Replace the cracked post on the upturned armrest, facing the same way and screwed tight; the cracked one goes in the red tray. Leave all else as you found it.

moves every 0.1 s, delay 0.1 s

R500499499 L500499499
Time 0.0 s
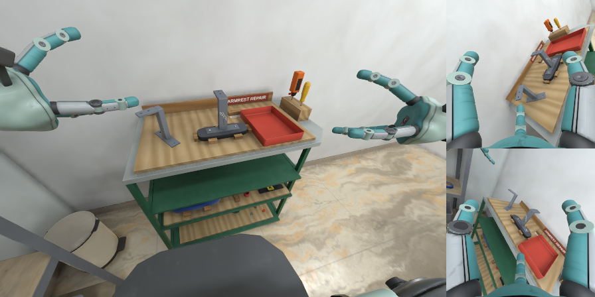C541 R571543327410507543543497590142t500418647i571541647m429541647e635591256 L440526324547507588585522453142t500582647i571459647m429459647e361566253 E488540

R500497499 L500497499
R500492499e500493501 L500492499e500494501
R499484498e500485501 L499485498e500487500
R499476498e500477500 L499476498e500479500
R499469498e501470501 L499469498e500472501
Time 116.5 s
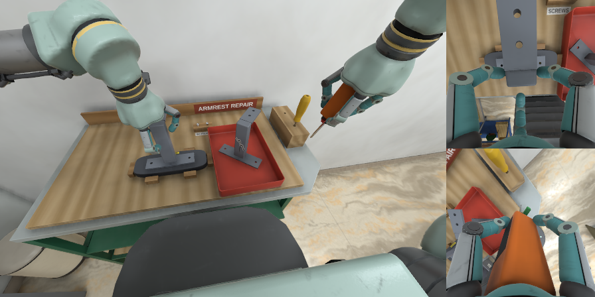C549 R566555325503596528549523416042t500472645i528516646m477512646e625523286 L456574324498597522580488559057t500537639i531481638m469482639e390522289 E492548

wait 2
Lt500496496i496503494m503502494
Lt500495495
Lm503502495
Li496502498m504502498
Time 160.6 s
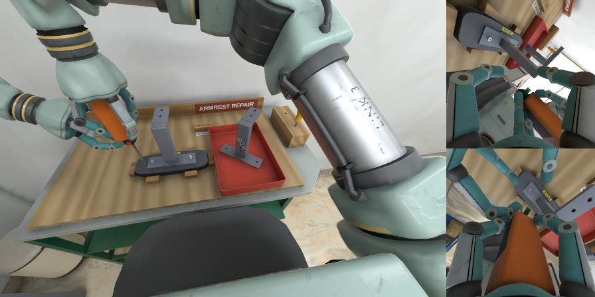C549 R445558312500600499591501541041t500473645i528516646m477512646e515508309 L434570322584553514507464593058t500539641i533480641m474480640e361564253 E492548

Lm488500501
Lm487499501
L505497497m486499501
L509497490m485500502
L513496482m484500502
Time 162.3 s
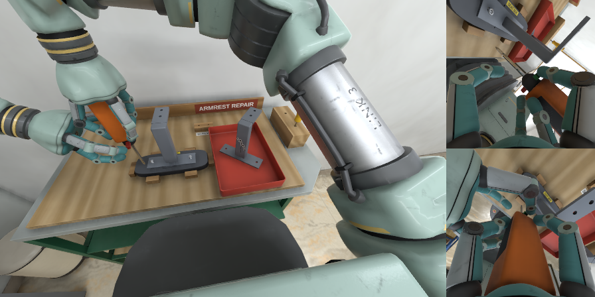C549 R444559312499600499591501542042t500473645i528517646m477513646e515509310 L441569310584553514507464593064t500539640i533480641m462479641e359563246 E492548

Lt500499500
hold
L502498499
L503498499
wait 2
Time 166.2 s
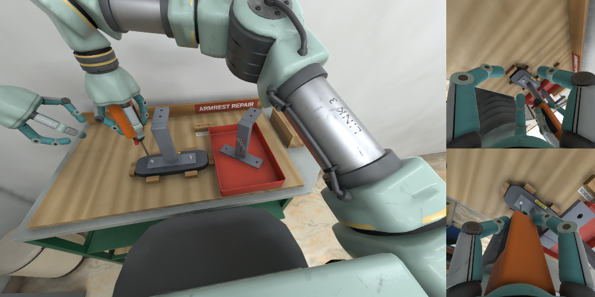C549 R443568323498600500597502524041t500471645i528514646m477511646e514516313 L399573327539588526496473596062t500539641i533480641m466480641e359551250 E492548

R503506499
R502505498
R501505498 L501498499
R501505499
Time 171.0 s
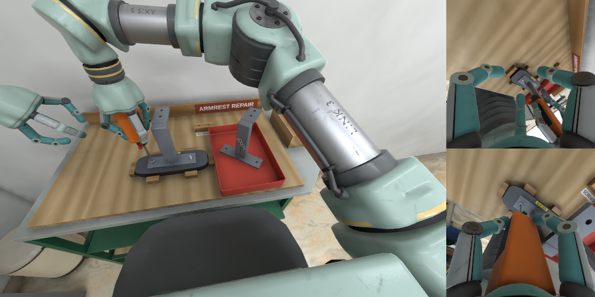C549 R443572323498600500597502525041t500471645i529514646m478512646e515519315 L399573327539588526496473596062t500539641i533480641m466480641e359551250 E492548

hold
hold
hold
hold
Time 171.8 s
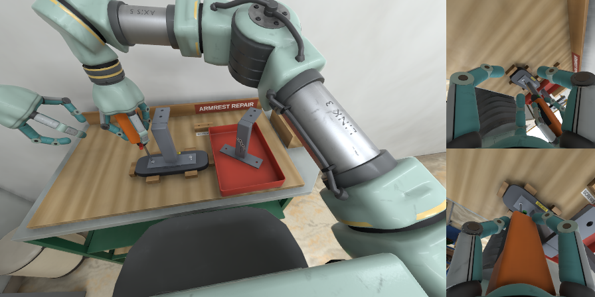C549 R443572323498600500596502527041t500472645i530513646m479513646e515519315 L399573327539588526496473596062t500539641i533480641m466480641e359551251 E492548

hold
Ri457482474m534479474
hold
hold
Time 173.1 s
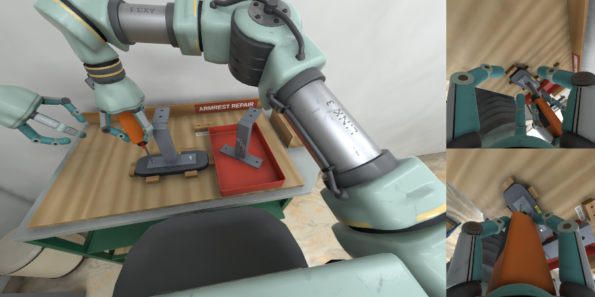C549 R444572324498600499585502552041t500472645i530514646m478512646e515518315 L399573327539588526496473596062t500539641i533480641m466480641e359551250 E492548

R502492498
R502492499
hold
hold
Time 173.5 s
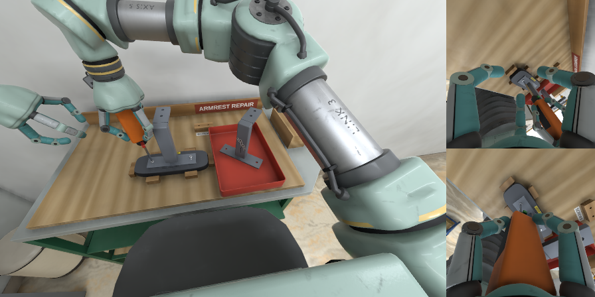C549 R444571324498600499585502553041t500472645i529514646m478512646e515517314 L399573327539588526496473596062t500539641i533480641m466480641e359551250 E492548

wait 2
R502498499
R502500498
R502501498500501500500
R502502498500502500500
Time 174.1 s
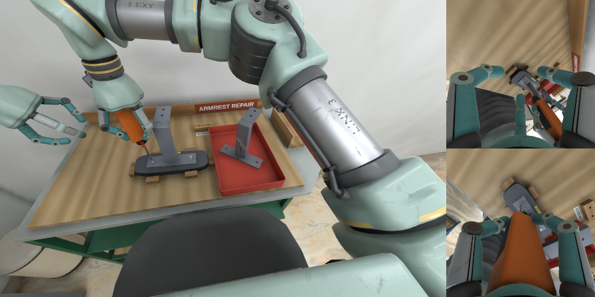C549 R444570324498600499585502553041t500472645i529514646m478512646e515517314 L399573327539588526496473596062t500539641i533480641m466480641e359551250 E492548

R502500499500504500500i458483474m535479473
hold
R502497499501499500500
R502497499501494500500
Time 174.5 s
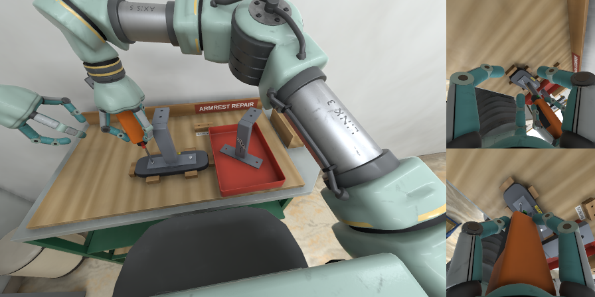C549 R444571324498600499586502550041t500472645i529514646m478512646e515518314 L399573327539588526496473596062t500539641i533480641m466480641e359551250 E492548

R501497499501490500500
R501497499500489500500
R501497499500495500500
R502497498500502500500
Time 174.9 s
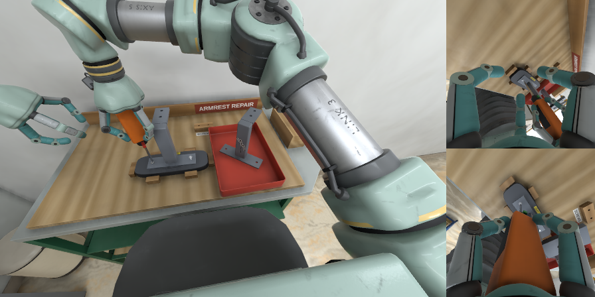C549 R444571324498600500582502557041t500472645i529514646m478512646e515517314 L399573327539588526496473596062t500539641i533480641m466480641e359551250 E492548

R502497498500509500500
R502496498500511500500
R502496499500505500500
R501496499500498500500
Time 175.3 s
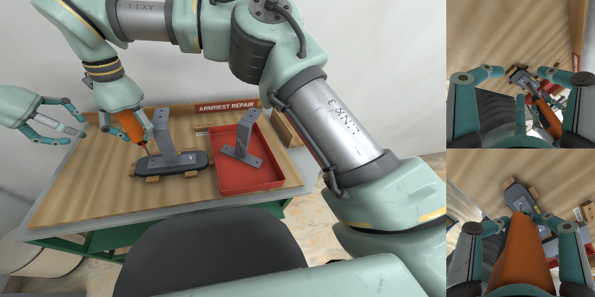C549 R444571324499600499585502553041t500472645i529514646m478512646e515517314 L399573327539588526496473596062t500539641i533480641m466480641e359551250 E492548

R501496499500495500500
hold
hold
hold
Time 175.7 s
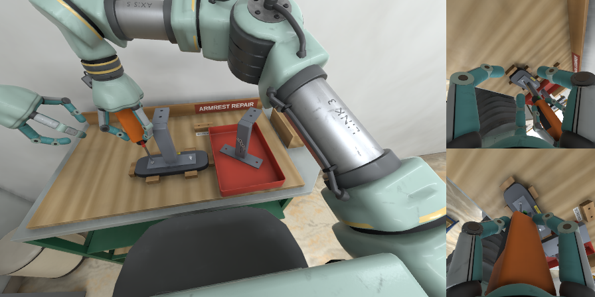C549 R444570324499600499584501554041t500472645i529514646m478512646e514517314 L399573327539588526496473596062t500539641i533480641m466480641e359551250 E492548

hold
R502492498500501500500
R502486498500504500500
R502481496500509500500
R502478494500515501500
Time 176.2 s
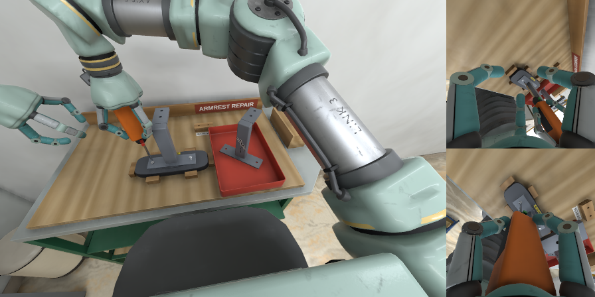C549 R444568324499600499585501553041t500472645i529514646m478512646e514516313 L399573327539588526496473596062t500539641i533480641m466480641e359551250 E492548

R503477492500520500500
R504475490500524500500
R507475489500525500500
R510475488500526500500
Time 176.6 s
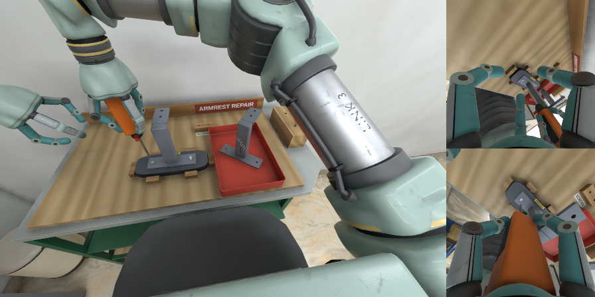C549 R444562322499600499594501535041t500472645i529514646m478512646e514512311 L399573327539588526496473596062t500539641i533480641m466480641e359551250 E492548

R514476489500526500500
R518478490500526500500e513492501
R521481491500525500500
R524484493500525500500
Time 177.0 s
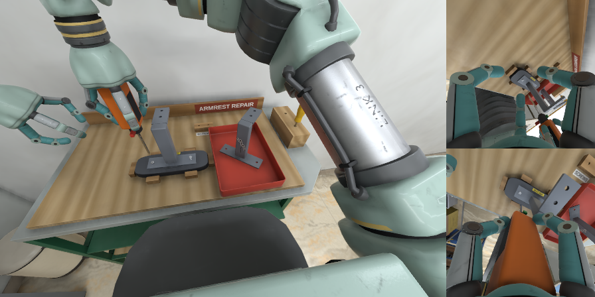C549 R448555319499600500600501507041t500472645i529514646m478512646e517508310 L399573327539588526496473596062t500539641i533480641m466480641e359551250 E492548

R526487495500525500500
R527489497500526500500
R528492499500526500500
R529495501499526500500
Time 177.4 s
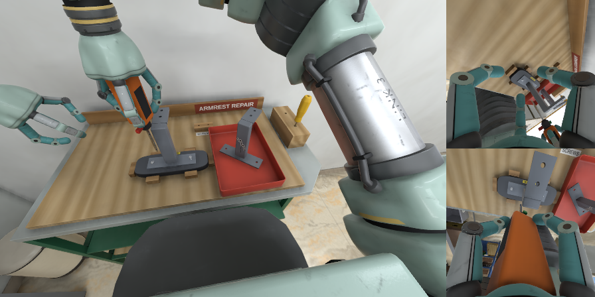C549 R455552318499600500598502480041t500472645i529514646m478512646e524506312 L399573327539588526496473596062t500539641i533480641m466480641e359551250 E492548

R529498503499526500500
R529501505499526500500
R527504507500525500500
R525507508500525500500
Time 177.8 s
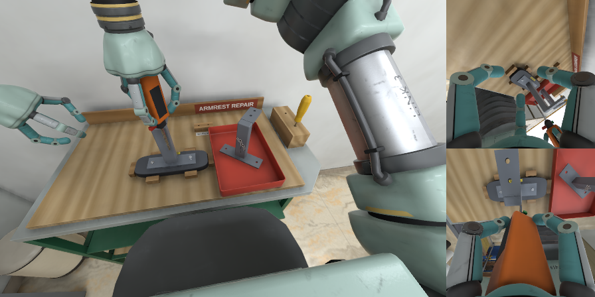C549 R464552319498600500589501454041t500472645i529514646m478512646e533506315 L399573327539588526496473596062t500539641i533480641m466480641e359551250 E492548

R522509510500525500500
R520511511500526500500
R516514512500526500500t501528486i457483473
R512516513500526500500
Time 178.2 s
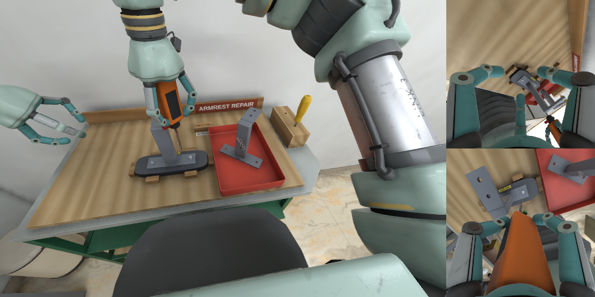C549 R470555322498600500573501431041t500472645i529514646m478512646e540509318 L399573327539588526496473596062t500539641i533480641m466480641e359551250 E492548

R507518512500525500500
R503519511500525500500
R500518509500523500500
R499516507500521500500
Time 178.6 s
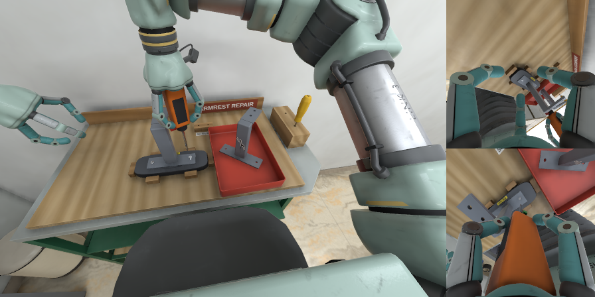C549 R472561326498600500552501414041t500472645i529515646m478512646e542513321 L399573327539588526496473596062t500539641i533480641m466480641e359551250 E492548

R499512504500517500500
R499509501500513500500
hold
hold
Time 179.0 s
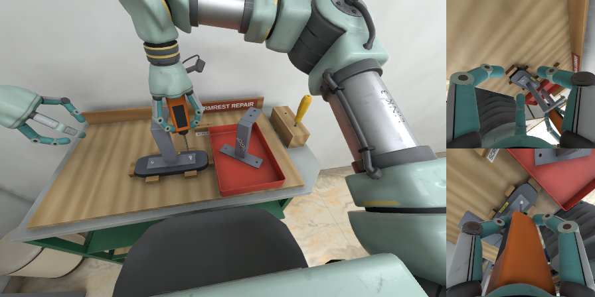C549 R471566328499600500535501406041t500472645i529515646m478512646e542517323 L399573327539588526496473596062t500539641i533480641m466480641e359551250 E492548

hold
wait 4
R503502499
R505506498
R505508499e502512505
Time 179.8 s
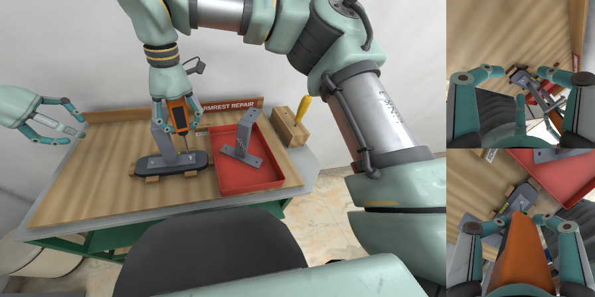C549 R471566328499600500533501406041t500472645i529515646m478512646e542518323 L399573327539588526496473596062t500539641i533480641m466480641e359551250 E492548

R504508499e501512505
R502506499e499510504
R502505498e499506502
R501505498
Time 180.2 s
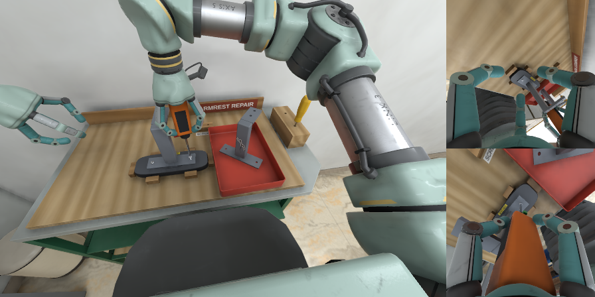C549 R472569328499600500533501406041t500472645i529515646m478512646e542521324 L399573327539588526496473596062t500539641i533480641m466480641e359551250 E492548

R501504499
R501504499
R501505499
hold
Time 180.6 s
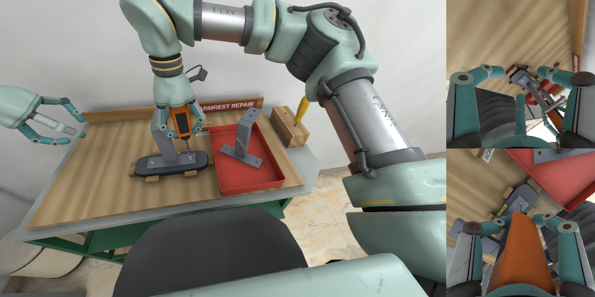C549 R472570328499600501533501406041t500472645i529515646m478512646e542522325 L399573327539588526496473596062t500539641i533480641m466480641e359551250 E492548

hold
hold
hold
hold
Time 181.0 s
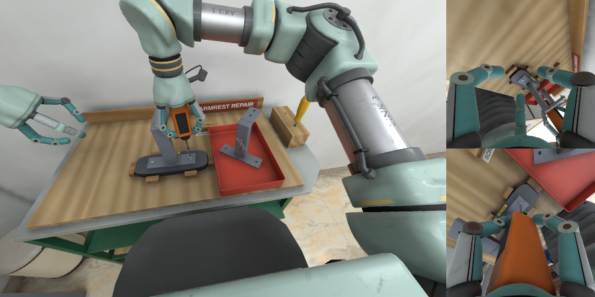C549 R472570328499600501533501406041t500472645i529515646m478512646e542522325 L399573327539588526496473596062t500539641i533480641m466480641e359551251 E492548

hold
hold
hold
Rt501528487
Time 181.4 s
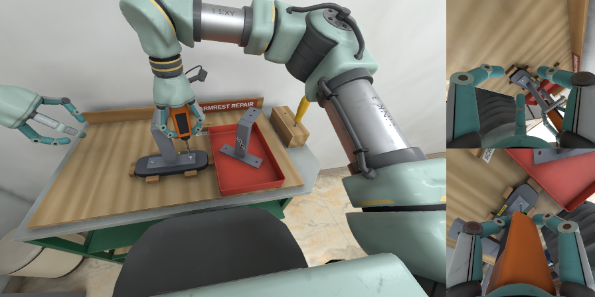C549 R472571328499600501533501406041t500472645i529515646m478512646e542522325 L399573327539588526496473596062t500539641i533480641m466480641e359551251 E492548

hold
hold
hold
R502504499
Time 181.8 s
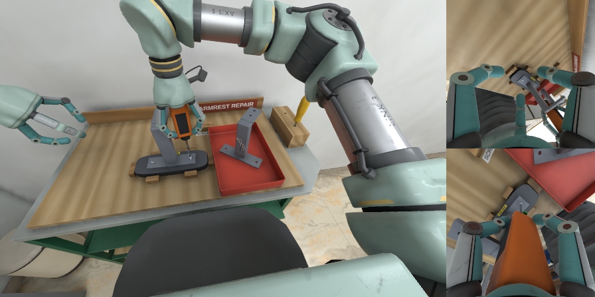C549 R472571328499600501533501406041t500472645i529515646m478512646e542522325 L399573327539588526496473596062t500539641i533480641m466480641e359551250 E492548

hold
hold
hold
hold
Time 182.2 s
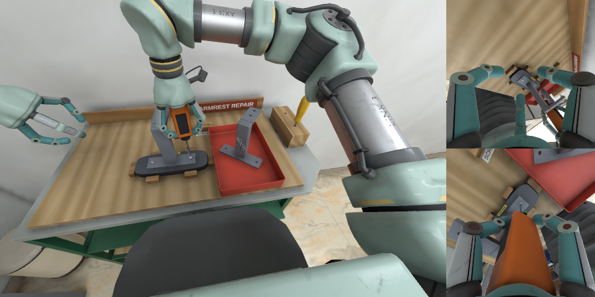C549 R472571328499600501533501406041t500472645i529515646m478512646e542522325 L399573327539588526496473596062t500539641i533480641m466480641e359551250 E492548

hold
R501504499
hold
hold
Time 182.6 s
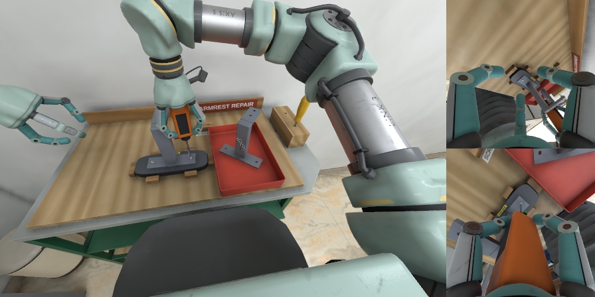C549 R472571328499600501533501406041t500472645i529515646m478512646e542522325 L399573327539588526496473596062t500539641i533480641m466480641e359551250 E492548

hold
hold
hold
R501504499
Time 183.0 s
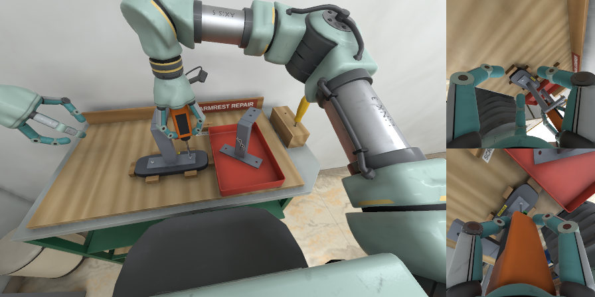C549 R472571328499600501533501406041t500472645i529515646m478512646e542522325 L399573327539588526496473596062t500539641i533480641m466480641e359551250 E492548

hold
hold
Rt501527487i457482472
R502504500
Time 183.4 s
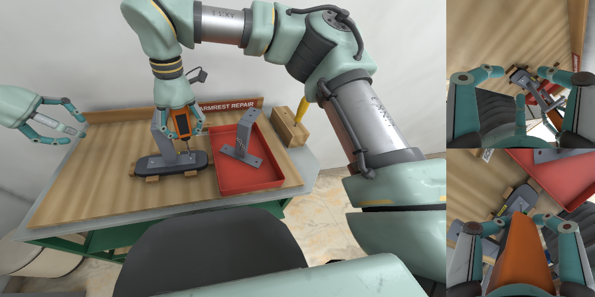C549 R472571328499600501533501406041t500472645i529515646m478512646e542522325 L399573327539588526496473596062t500539641i533480641m466480641e359551250 E492548

hold
hold
R501504499
hold
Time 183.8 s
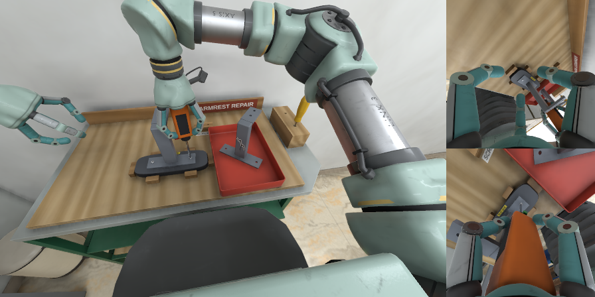C549 R472571328499600501533501406041t500472645i529515646m478512646e542522325 L399573327539588526496473596062t500539641i533480641m466480641e359551250 E492548

R501504499
hold
hold
hold
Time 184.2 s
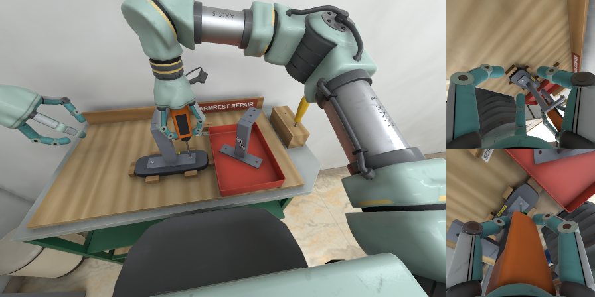C549 R472572328499600501533501406041t500472645i529515646m478512646e542523325 L399573327539588526496473596062t500539641i533480641m466480641e359551250 E492548

hold
hold
hold
hold
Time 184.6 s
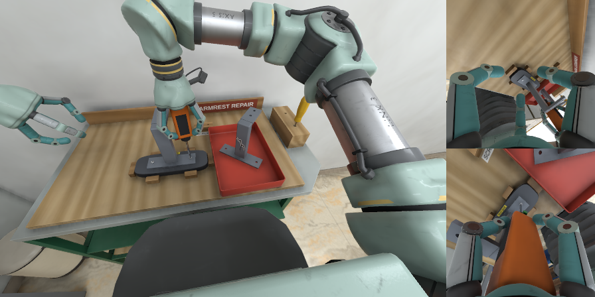C549 R472572328499600501534501406041t500472645i529515646m478512646e542523325 L399573327539588526496473596062t500539641i533480641m466480641e359551250 E492548

hold
Rt501527487i457484473m535479473
Rt501527487i457484474
Rt501527487i457485474
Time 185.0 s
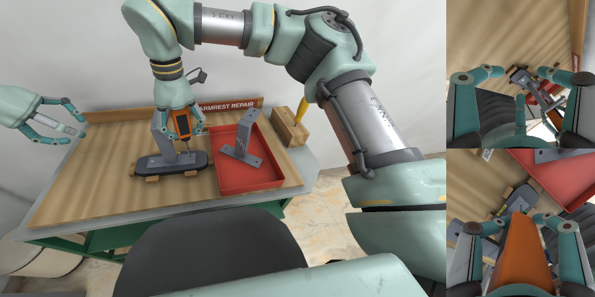C549 R472572328498600501535501406041t500472645i530514646m479513646e542523325 L399573327539588526496473596062t500539641i533480641m466480641e359551250 E492548

Rt501527487m534478473
Rt501527487
Rt501527487
R502503500500502500500t501527487
R502502500500496500500t501527488i456486474m534477473
R502501500500490500500t501527487
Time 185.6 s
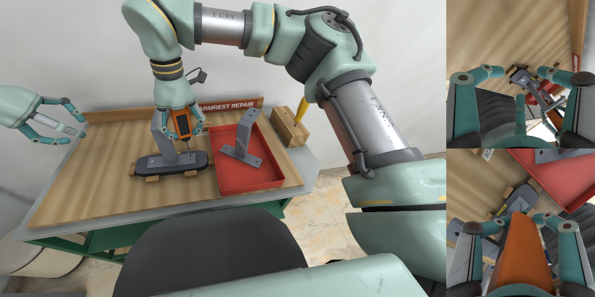C549 R472572328498600501535501406041t500472645i530514646m479513646e542523325 L399573327539588526496473596062t500539641i533480641m466480641e359551250 E492548

R502500500500484500500t501527487i456485473
R502499500500482500500t501527487i456484472
R502499499500484500500t501527487i456482471
R501499499500487500500t501527487
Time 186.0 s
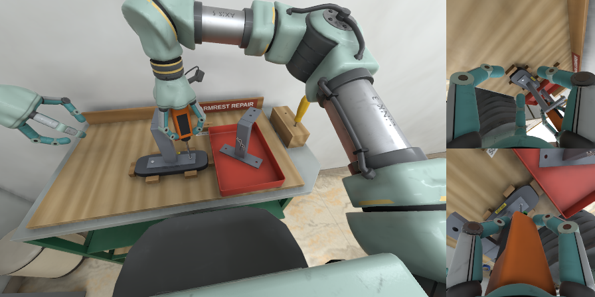C549 R472572328499600500548501412041t500472645i528516646m477512646e543522325 L399573327539588526496473596062t500539641i533480641m466480641e359551250 E492548

R501497499t501527487
R501495499t501527487m536480472
R501493499t501527487m536480473
R501492499t501527487
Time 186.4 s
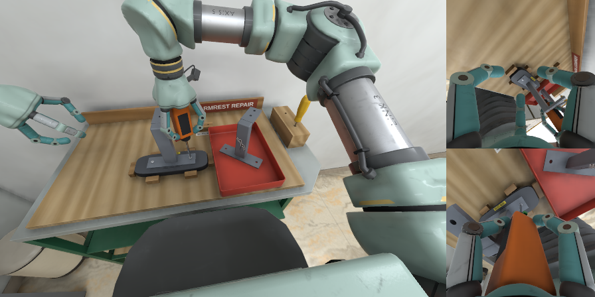C549 R472572328499600500557501418041t500472645i528515646m477512646e543521325 L399573327539588526496473596062t500539641i533480641m466480641e359551250 E492548

R501493498t501527487
Rt501527487
Rt501527487
R502497499t501527487
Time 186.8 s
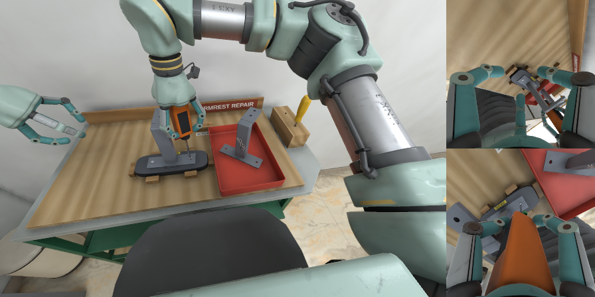C549 R472570328499600500557501418041t500472645i528515646m477512646e543520324 L399573327539588526496473596062t500539641i533480641m466480641e359551250 E492548

Rt501527487i457481471
Rt501527487
R502496499t501527487
R504491501t501527487
R508484504500502500500t501527487
R519481513500503500500t501527488m536480473
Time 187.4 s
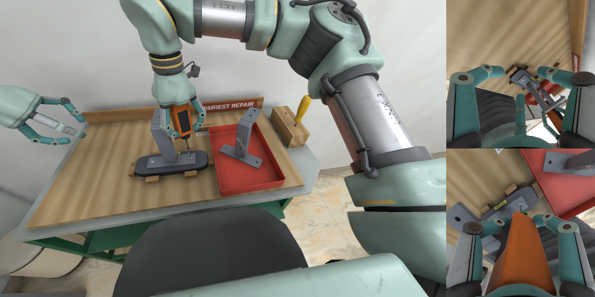C549 R472569328499600500557501418041t500472645i528515646m477512646e543520324 L399573327539588526496473596062t500539641i533480641m466480641e359551250 E492548

R532481523500505500500t501527488
R544485533500506500500t501527488
R552487540500507500500t501527487
R556490543500507500500t501527487
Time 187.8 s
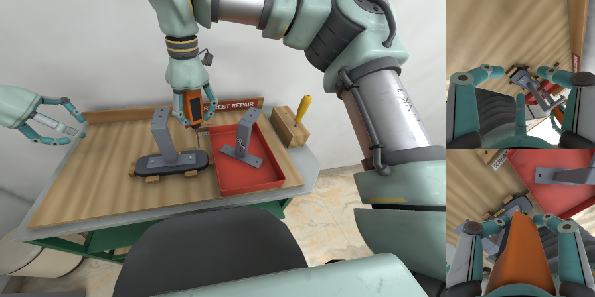C549 R481564336499600500553501415041t500472646i528515646m477512646e549516323 L399573327539588526496473596062t500539641i533480641m466480641e359551250 E492548

R557492544501507500500t501527487m536481473
R557493544501507500500t501527487i457480471
R557493543501508500500t501527487
R558494542500508500500t501527487
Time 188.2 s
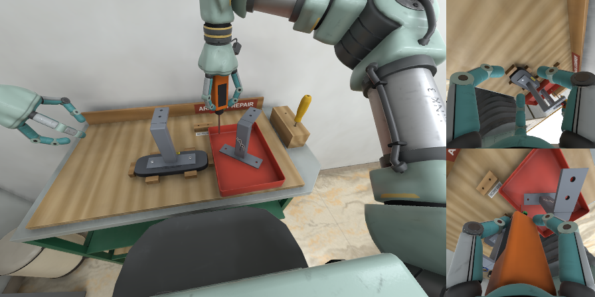C549 R498562350499600500546501411041t500472646i528515646m477512646e562515322 L398573327539588526496473596062t500539641i533480641m466480641e359551250 E492548

R559494541500508500500t501527487
R561494540500507499500t501527487
R562494538501507499500t501527487
R563493536501507499500t501527487
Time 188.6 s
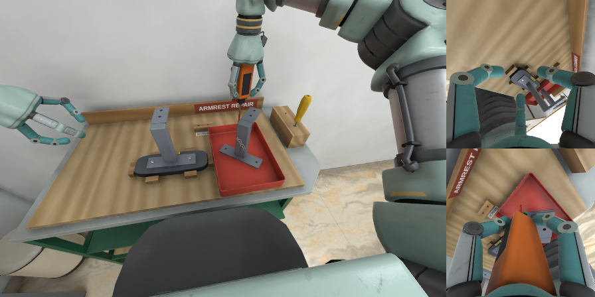C549 R516561363499600500539500408041t500472646i528515646m477512646e571515321 L398573327539588526496473596062t500539641i533480641m466480641e359551250 E492548

R564493533501508500500t501527487m537481473
R566493531500508500500t501527487
R567494529500508500500t501527487
R567495528501508499500t501527487
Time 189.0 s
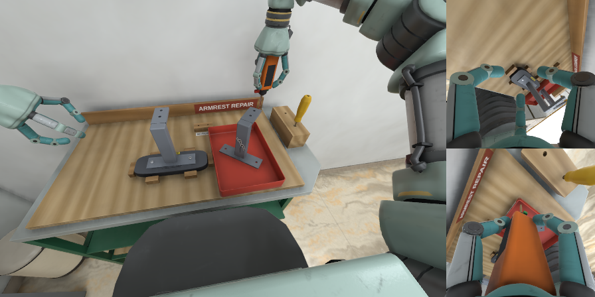C549 R535559374499600500531501405041t500472646i528515646m477512646e578514319 L398573327539588526496473596062t500539641i533480641m466480641e359551250 E492548

R566497526501507499500t501527487
R563499523501507499500t501527487
R557502520500506500500t501527487
R544505515500505500500t501527487
